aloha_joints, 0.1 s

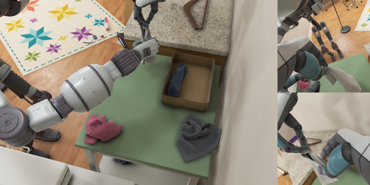R joints 105 36 -72 90 -67 39 -146, 793 93 293, -37 80 -47, 91 42 0, 26, tips 21 35 154, 30 81 155, 5 82 155. L joints 145 21 -122 56 145 -115 -137, 789 174 353, 0 1 -100, 98 18 0, 0, tips 25 -51 152, 29 -71 155, 6 -64 152. Torso joints 407. Camera 1004 -855 1079, -16 63 -76, 97 23 -1
[2.526, 0.358, -2.124, 0.977, 2.539, -2.007, -2.398, 0.00, 0.025, -0.051, 0.152, 0.029, -0.071, 0.155, 0.006, -0.064, 0.152, 1.828, 0.622, -1.249, 1.576, -1.171, 0.675, -2.543, 0.22, 0.021, 0.035, 0.154, 0.030, 0.081, 0.155, 0.005, 0.082, 0.155, 0.407]

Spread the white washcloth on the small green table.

[2.525, 0.357, -2.123, 0.975, 2.538, -2.009, -2.398, 0.00, 0.025, -0.073, 0.143, 0.029, -0.053, 0.148, 0.007, -0.061, 0.151, 1.828, 0.622, -1.249, 1.575, -1.171, 0.675, -2.542, 0.22, 0.022, 0.035, 0.154, 0.030, 0.081, 0.155, 0.005, 0.082, 0.155, 0.407]
